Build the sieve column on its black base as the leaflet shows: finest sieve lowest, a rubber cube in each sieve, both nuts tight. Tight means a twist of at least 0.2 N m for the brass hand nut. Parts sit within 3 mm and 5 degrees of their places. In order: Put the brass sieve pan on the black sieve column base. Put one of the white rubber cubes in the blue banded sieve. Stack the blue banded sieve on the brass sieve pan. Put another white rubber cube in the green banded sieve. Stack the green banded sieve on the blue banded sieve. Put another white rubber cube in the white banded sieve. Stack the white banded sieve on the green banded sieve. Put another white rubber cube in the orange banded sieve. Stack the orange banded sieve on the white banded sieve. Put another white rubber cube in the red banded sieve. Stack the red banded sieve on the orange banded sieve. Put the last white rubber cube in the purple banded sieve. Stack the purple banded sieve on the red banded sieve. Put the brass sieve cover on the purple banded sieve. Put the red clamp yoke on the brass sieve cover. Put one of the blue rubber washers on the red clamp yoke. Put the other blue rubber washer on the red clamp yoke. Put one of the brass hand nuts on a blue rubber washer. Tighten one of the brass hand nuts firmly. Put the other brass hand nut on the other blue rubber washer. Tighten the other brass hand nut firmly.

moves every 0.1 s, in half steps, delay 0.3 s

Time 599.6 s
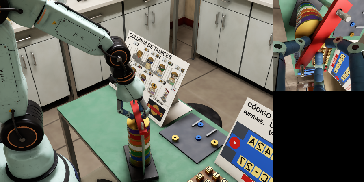C536 R496671446523597505595477521039t500471646i523514646m477513646e411562424

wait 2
Rt500498501i502501501m498501501
Rt500486504i512507504m488507504
Rt500472505i527516504m473516504
Rt500460500i534520500m468519501
Rt500468497i529517496m471517496
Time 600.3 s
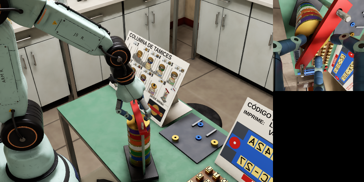C536 R496671446523597505595477521053t500465647i530517647m470517647e411562424

Rm482510496
Rt500490497
Ri503502499
Rt500497499
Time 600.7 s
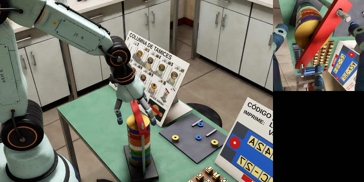C536 R496671446523597505595477521129t500426649i563536649m438536650e411562424

R504486501t500513500i490494500m510495500
R509462502
R527450511500502500500t500511499i491495499m508495499
R561456525500504500500t500507499i492495499m508495499
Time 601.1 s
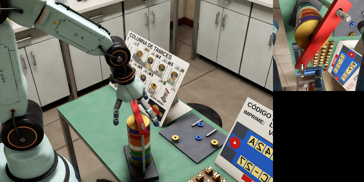C536 R496671446523597505595477521142t500416646i571541647m429541647e411562424

R587474535500506500500t500506500i491495500m509495500
R595494537500508503500t500506500i490494500m510494500
R587522538499508504500t500506500i490494500m510494500
R575550533499506507500t500507500i490494500m510494500
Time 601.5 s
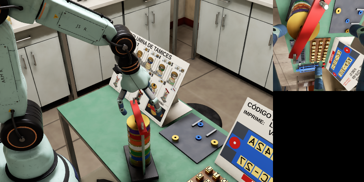C536 R505661450523597505595477519115t500433646i556532647m443533647e417563426

R565570529499504507500t500508500i490494500m510494500
R557582527499504507500t500508500i490494496m510494497
R552586526500504508500t500508500i490494492m510494492
R551586524499506510500t500508500i488493487m510494489
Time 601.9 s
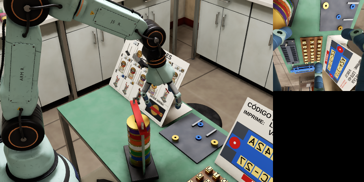C536 R523668457518598503597482514091t500442647i544525647m456526647e440568433

R551586524499506510500t500511497i489494490m510494489
R552586526499504510500t500512492i490495494m510495493
R554584527499504510500t500512490i497499498m508496497
R554584527500504508500t500512489i496498499m504498499
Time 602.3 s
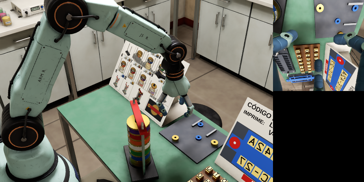C536 R534687463510599501599490510062t500452646i529517636m469517637e459579440

R552586526500506506500t500510494m502498500
R552584526499506504500t500507497m501499500
R547576523500504503500t500503501i500499500
R539562519t500495502i497498498m504498498
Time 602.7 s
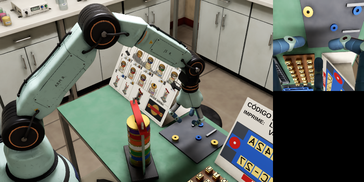C536 R546705469502600500600498507040t500469634i523514633m478513633e476596446

R525538511501502499500t500495501i499500500m501500500
R509518505t500504498
hold
Ri501500501
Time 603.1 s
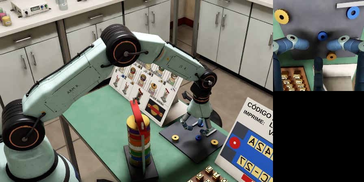C536 R555720473499600500600501504035t500470635i521512631m480511632e485611450

Rm499500500
R503510500
R501528501
R500538500
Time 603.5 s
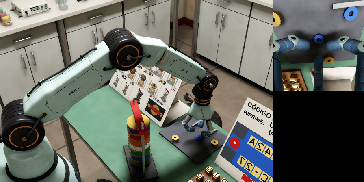C536 R555722474500600500600500504032t500475632i521512633m480512633e485611450

R500534500
R500526500
R500522500
R500516500
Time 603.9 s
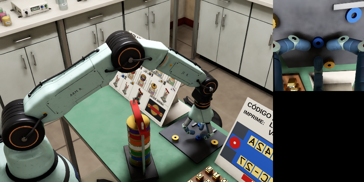C536 R555727474500600500600500504033t500476632i521512633m479512633e487615450

hold
hold
Rt500505500i495497500m504498500
hold
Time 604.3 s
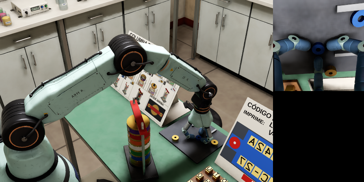C536 R555731474500600500600500504033t500476632i521512633m479512633e488617451

Ri495497500m504498500
Rt500503500i495497500m504498500
Rt500503500i495497500m504498500
Rt500503500i495497500m504497500
